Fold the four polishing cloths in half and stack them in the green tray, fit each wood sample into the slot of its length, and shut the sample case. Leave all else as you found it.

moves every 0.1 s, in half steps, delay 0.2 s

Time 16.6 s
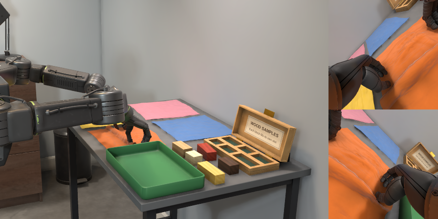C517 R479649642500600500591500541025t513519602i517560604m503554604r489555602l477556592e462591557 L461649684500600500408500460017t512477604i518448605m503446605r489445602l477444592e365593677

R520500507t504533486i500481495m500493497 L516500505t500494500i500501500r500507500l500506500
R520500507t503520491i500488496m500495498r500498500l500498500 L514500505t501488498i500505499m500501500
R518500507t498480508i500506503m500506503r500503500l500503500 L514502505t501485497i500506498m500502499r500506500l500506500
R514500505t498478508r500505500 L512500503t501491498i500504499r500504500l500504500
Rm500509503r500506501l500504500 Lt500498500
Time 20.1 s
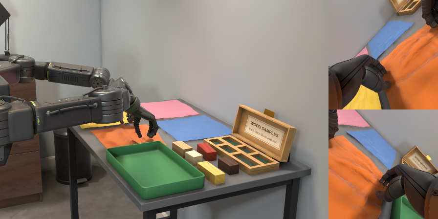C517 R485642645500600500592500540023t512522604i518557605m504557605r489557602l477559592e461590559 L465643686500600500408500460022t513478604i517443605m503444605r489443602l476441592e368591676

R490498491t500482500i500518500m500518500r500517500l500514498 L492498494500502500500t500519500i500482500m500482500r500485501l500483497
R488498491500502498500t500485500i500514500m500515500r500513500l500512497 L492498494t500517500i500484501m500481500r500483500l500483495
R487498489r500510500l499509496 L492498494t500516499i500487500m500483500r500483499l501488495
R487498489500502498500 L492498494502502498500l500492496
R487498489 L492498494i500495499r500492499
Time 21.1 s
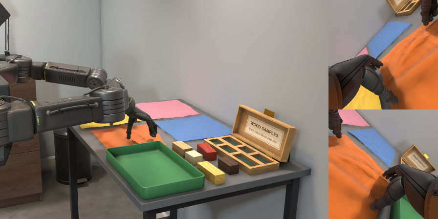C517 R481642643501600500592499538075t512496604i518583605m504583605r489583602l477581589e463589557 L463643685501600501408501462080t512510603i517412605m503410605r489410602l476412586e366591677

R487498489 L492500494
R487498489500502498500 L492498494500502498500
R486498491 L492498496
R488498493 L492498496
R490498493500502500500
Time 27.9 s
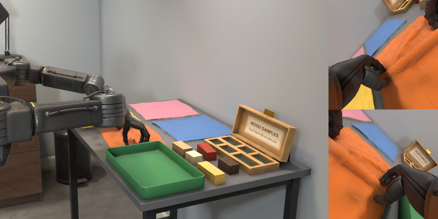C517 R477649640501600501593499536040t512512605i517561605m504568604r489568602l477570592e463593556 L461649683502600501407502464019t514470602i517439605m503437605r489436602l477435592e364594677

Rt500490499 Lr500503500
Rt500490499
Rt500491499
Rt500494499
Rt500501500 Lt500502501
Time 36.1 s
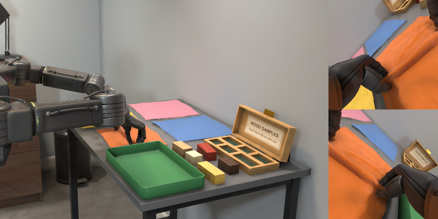C517 R477649641501600501593499536006t512526606i517546606m503544606r489543602l477546592e463592557 L461649683502600501407502464016t512481604i517451606m503453605r489451602l476452591e364594677

Rt502519494i499492497m501496497 Lt500493500i500507499m500505500r500505500l500505500
Rt504533486i499487494m501493495 Lt500493500i500508498m500505500r500505500
Rt506541477i498483490m501490493 Lt500492499i500503499r500505500
Rt506539478 Lt500491499r500503500
Ri499480489m502490494 Lt501487496i499506498m501504498
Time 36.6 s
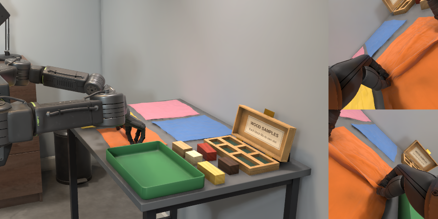C517 R477649641501600501593499536000t512529605i517540605m503540605r489539603l477540592e463592557 L461649683502600501407502464003t512475605i518457606m503460606r489459602l477460592e364594677

Lt503474490i498513494m501507496
Lt505463480i497520489m501511493
Lt505462479i497520489
hold
Lm501511493
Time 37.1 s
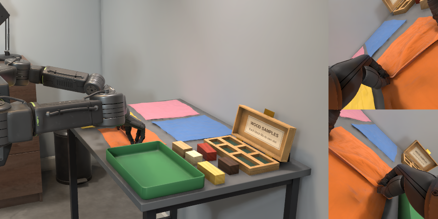C517 R477649641501600501593499536000t512531605i517542605m503540606r489539603l477540592e463592557 L461649683502600501407502464000t513471605i519460605m503461606r489462602l477460592e364594677

hold
hold
hold
hold
Li497521488
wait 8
R500496498 L498498500
R500490498 L498492500
R500480498 L498482498
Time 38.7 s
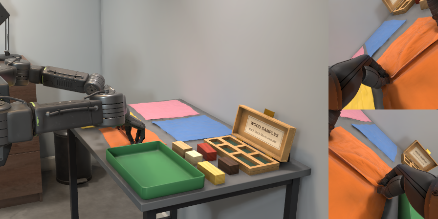C517 R477649641501600501593499536000t512531605i517542605m503540606r489539603l477540592e463592557 L461649683502600501407502464000t513470605i518459605m503461606r489462602l477460592e364594677

R498470498 L498470498
R498458496 L498456496
R498450496 L498448496
R500444496500500502500e500464500 L500444498500500502500e502486500
R500444498e498456500 L500442498e504480502
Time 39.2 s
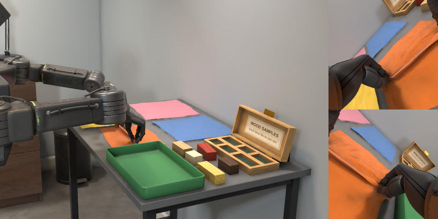C517 R477645641501600501593499536000t512531605i517542605m503540606r489539603l477540592e463590556 L461646683502600501407502464000t513470605i518459605m503461606r489462602l477460592e363593678

R500442498e496454502 L500444498e506478500
R500442498 L500442496
R498442496 L500442496
R498442496 L500442496
R498442496 L500442498
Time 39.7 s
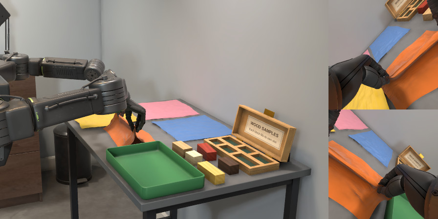C517 R477634641500600501593499536000t512531605i517542605m503540606r489539603l477540592e463583556 L461634683501600501407501464000t513470605i518459605m503461606r489462602l477460592e363589678

R500444498 L500442498
R500444498e492466502 L498442498498500502500
R500444498e490462501 L498442498
R500442498e488458501 L498442498
R500442496e488458501 L498444496
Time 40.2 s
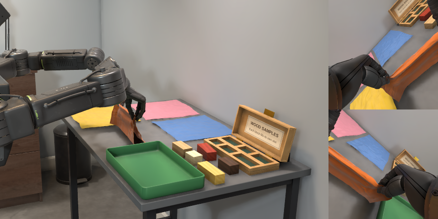C517 R477623641500600500593500536000t512531605i517542605m503540606r489539603l477540592e463577555 L461623683500600500407500464000t513470605i518459605m503461606r489462602l477460592e364585677

R498446496500500502500e488462501 L500448496
R498454496e488466501 L500454496
R498464498e490478503 L500462498
R500472498 L500472498
hold
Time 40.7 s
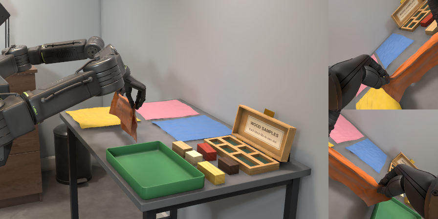C517 R477614641500600500593500536000t512531605i517542605m503540606r489539603l477540592e461569555 L461614683500600500407500464000t513470605i518459605m503461606r489462602l477460592e365582677

L500490496
L498494496
hold
R498498496
hold
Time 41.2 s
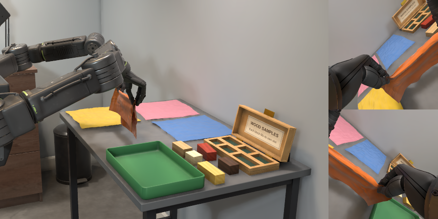C517 R477611641499600500593500536000t512531605i517542605m503540606r489539603l477540592e460566555 L461611683500600500407500464000t513470605i518459605m503461606r489462602l477460592e365580677

hold
hold
hold
hold
hold
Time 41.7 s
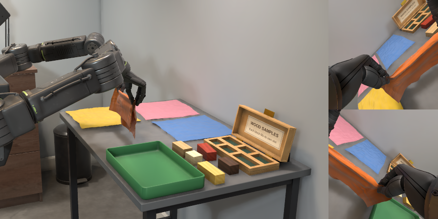C517 R477611641499600500593500536000t512531605i517542605m503540606r489539603l477540592e460566555 L461611683500600500407500464000t513470605i518459605m503461606r489462602l477460592e365580677

hold
hold
hold
hold
hold
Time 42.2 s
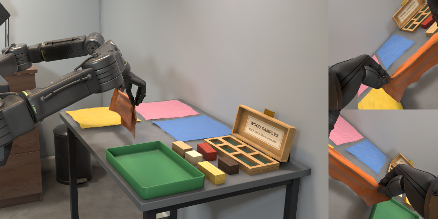C517 R477611641499600500593500536000t512531605i517542605m503540606r489539603l477540592e460566555 L461611683500600500407500464000t513470605i518459605m503461606r489462602l477460592e365580677

R503498490 L503498490
R509498480500498498500e507490486 L509498480
R518498467e511476473 L516498467502498498500
R526498453500498496500e514464459 L524498453
R535498438502498496500e517454445 L531498438502498496500
R542498426502498494500e517450433 L538498426502498494500
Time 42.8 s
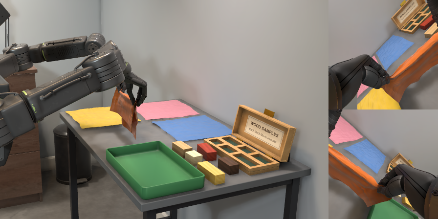C517 R479611638500600500593500537000t512531605i517542605m503540606r489539603l477540592e461565553 L463611681500600500407500464000t513470605i518459605m503461606r489462602l477460592e366580677

R548498418502498494500e522458425 L542498418502498494500
R548496416502498494500 L544498416502496494500
R550498414502498494500 L544498414502496494500
R548498416 L544498414502496494500e553490479
R548498416502498496500 L544498414502498494500e559492475
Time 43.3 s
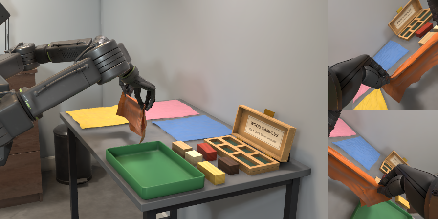C517 R486611626504600502592496538000t512531605i517542605m503540606r489539603l477540592e465556540 L469611669503600502407503462000t513470605i518459605m503461606r489462602l477460592e373579675

R548498416502496494500 L544498414502498492500e557488473
R548496416502496494500 L544498414502498492500
R548498416500496494500 L544498414502498492500
R548498416500498494500 L544498414502498494500e562478461
R548498416500498494500 L544498414502498494500e562472457
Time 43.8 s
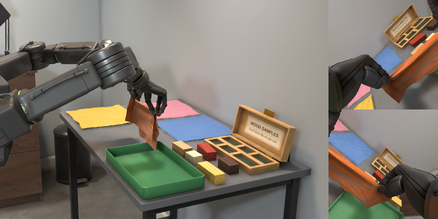C517 R497610609508600504591491540000t512531605i517542605m503540606r489539603l477540592e469555524 L479611651508600503409508460000t513470605i518459605m503461606r489462602l477460592e383577670

R548498416502498494500 L544498416504496494500e562474453
R548496416502498494500 L542498414504496494500e561472449
R548498416502498494500 L542498416502496494500e559470445
R548498418502498494500 L542498416502498494500e559474443
R548500418502498494500 L542500418502498492500
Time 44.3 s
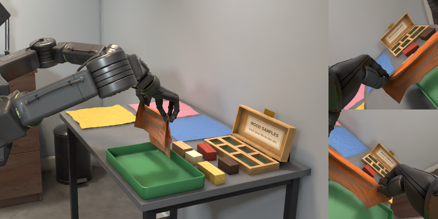C517 R506610595511599505590488541000t512531605i517542605m503540606r489539603l477540592e471557508 L487611637511599505410512459000t513470605i518459605m503461606r489462602l477460592e395573662

R546504420502496494500 L542504420502498492500
R544516426502498492500 L540516426502498492500
R539530434502498492500 L538530432502498494500
R533542444 L531542444502500494500
R526546455502500494500 L524546455502500494500
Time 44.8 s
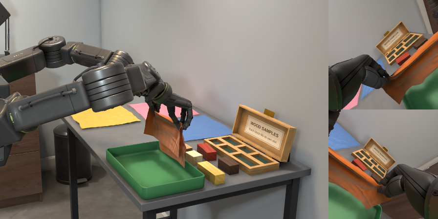C517 R516611578516599507589483543000t512531605i517542605m503540606r489539603l477540592e471561493 L497612620515599507411517458000t513470605i518459605m503461606r489462602l477460592e405570652

R520540467 L518540469502500494500
R513530479502500496500 L511532479e519516479
R507518486 L507520488e511508487
hold
hold
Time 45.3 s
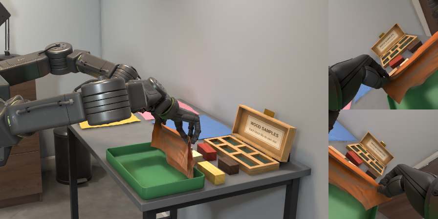C517 R521619571519598508588480542000t512531605i518542605m503540606r489539603l477540592e471566485 L501620612518598509412520458000t513469605i518459605m503461606r489462602l477460592e412574645

R498500500
hold
hold
hold
R496498502
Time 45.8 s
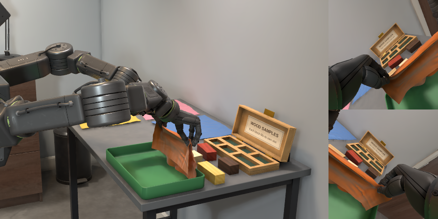C517 R522620570519598509588479542000t512531605i518542605m503540606r489539603l477540592e471567484 L502621612518598509412520458000t513469605i518459605m503461606r489462602l477460592e412574644

R496498504 L494498504
R494498506
R496498504
L496500504
hold
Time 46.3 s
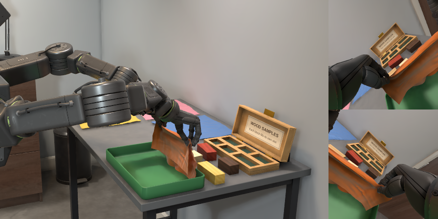C517 R521620570519598509588479542000t512532605i518542605m503540606r489539603l477540592e471567485 L502621612518598509412520458000t513469605i518459605m503461606r489462602l477460592e412574644

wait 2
R498500500 L498502500
R498504500 L498504500
R498512502 L498512500
R498518502 L498518502
R496524500 L498522500500500498500
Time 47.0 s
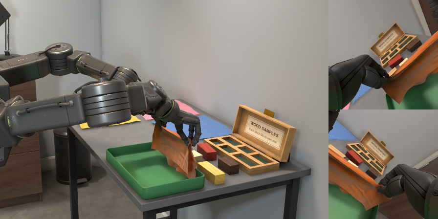C517 R521620571519598509588479542000t512532605i518542605m503540606r489539603l477540592e471568485 L502621612518598509412520458000t513469605i518459605m503461606r489462602l477460592e412575645

R494526500 L494524498
R488526495 L486522493
R482520493 L478518491
R477516489 L473514489
R471512488 L469510488
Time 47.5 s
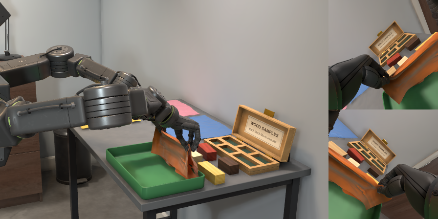C517 R521625571519598509588479542000t512532605i518542605m503540606r489539603l477540592e472569485 L501625612519598509412521458000t513469605i518459605m503461606r489462602l477460592e412577645

R467510486 L467508486
R465508484 L465508484e494496508
R465508484 L465510484
R467508484 L467510486
R467510486 L467512486e496494504
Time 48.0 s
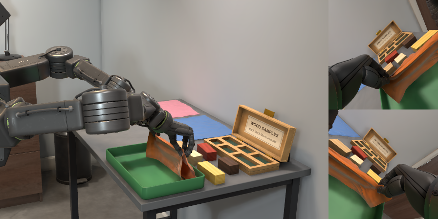C517 R516628568519598509588479542000t512532605i518542605m503540606r489539603l477540592e471571482 L496628609519598509412521458000t513469605i518459605m503461606r489462602l477460592e411578647

R467512486 L467512486e496488502
R467516486500500502500 L469514486500500502500e498484498
R469516484 L469514486e498484498
R469518486 L469518486498500504500e500486496
R469518486498500502500 L469518486e500488496
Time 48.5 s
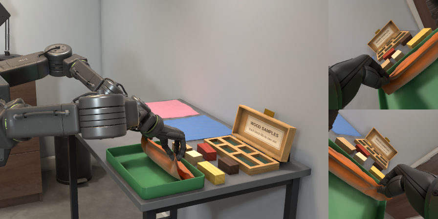C517 R510630565519598509588479542000t512532605i518542605m503540606r489539603l477540592e470573478 L490630606519598509412521458000t513469605i518459605m503461606r489462602l477460592e410576648

R469518486498500504500 L471518488e500484494
R469518486 L471518488e500486494
R469518486 L471518488500500504500e500490496
R469518486 L469518486e500498500
R471520486498500502500 L471520488498500504500e502502498
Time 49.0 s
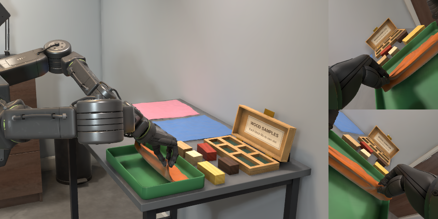C517 R505634563517598508589481542000t512532605i518542605m503540606r489539603l477540592e469574476 L485634604518598508412519457000t513469605i518459605m503461606r489462602l477460592e410573647

R471522488498500504500 L471522488498500504500e502508500
R473522489498500506500 L473522489498500504500
R473522489498500506500 L473522489498500506500
R475524489496500506500 L475524489496500506500
R475524489496500506500 L474524491496500508500
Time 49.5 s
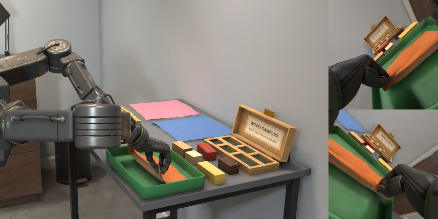C517 R499638560515599507589483543000t512532605i518542605m503540606r489539603l477540592e468576474 L480638601515599508411517457000t513469605i518459605m503461606r489462602l477460592e410573647

R476524491496500506500 L476524491e504506496
R478520491498500506500 L480520493498500506500e504494492
R484516493498500506500e500516496 L484516493498500504500e505488490
R488510495e500518496 L488510495498500504500e502486492
R492506498 Le502490494
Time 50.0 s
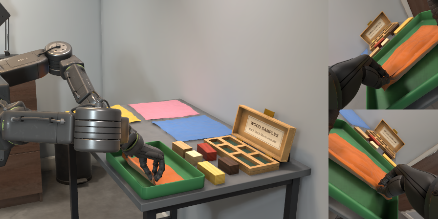C517 R495643558511599505589488543000t512531605i518542605m503540606r489539603l477540592e468578473 L475643599511599506411512457000t513469605i518459605m503461606r489462602l477460592e411574647

L494502500
hold
hold
hold
Rt506536479i498480489 Lt505465480i497521488
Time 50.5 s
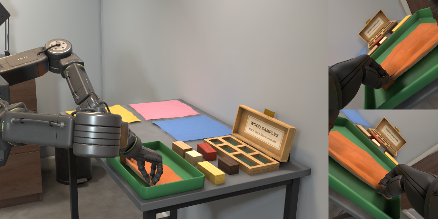C517 R494644557510599505590489543000t512531605i518542605m503540606r489539603l477540592e468580472 L474644599509599505410511457000t513469605i518459605m503461606r489462602l477460592e411572646

R498496502498500502500t504527487i499487494m501496496r500504500l499504501 L498498500498500502500t503474487i498513493m501504496r500495500l499495501
R500496502498500504500t501506496i500506500m500508499r499511500l499513501 L500498500498500504500t501494497i500497499m500489501r499489501l498489501
R500494502498500506500t501491500i500509499m500514500r500517500l500518500 L500496502496500506500t500508500i500485501m500484500r499484500l500482500
R500496502498500508500t501487501i502515500m500512500r500513500 L502496502496500506500t499512501i499484501r500484501
R500496502496500508500t500485501i501514499m500512500r501508499l501507499 L500496502496500508500t499515501i499485499m501488499r501490499
R500496502t500493500i501508500m500506500r501505500l501504500 L500496502t500507500i499494499m500494499r501494499l501495500
R500496502498500504500t500498500i500502500 L500496502498500506500t500502500m500497500
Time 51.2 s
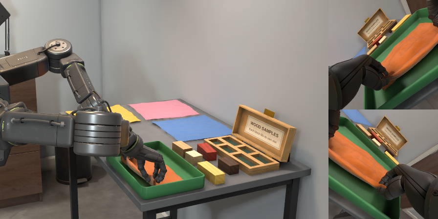C517 R494644557507600503590492543012t513527604i517551605m503552605r489553602l476556592e468580473 L474644599507600503410507457013t513473604i518447606m503447606r488447603l476445592e411572646

R500496502l500502500 Li500501500r500499500
hold
Ri500499500
hold
hold
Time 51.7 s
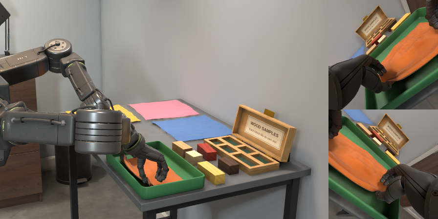C517 R494644558504600502590496543026t513520605i518559605m503558605r490558602l477560592e468579473 L474644599503600502410504457026t512480604i517442605m503442606r489442602l477440592e411572646

R496496500498500502500 L494496500
R492494498 L492494498
R488490495498500504500 L488490495498500502500
R484486493498500504500 L484486493
R482480493498500504500 L482480493498500504500
R480476493496500506500 L480476493498500504500
R482470495 L482472493
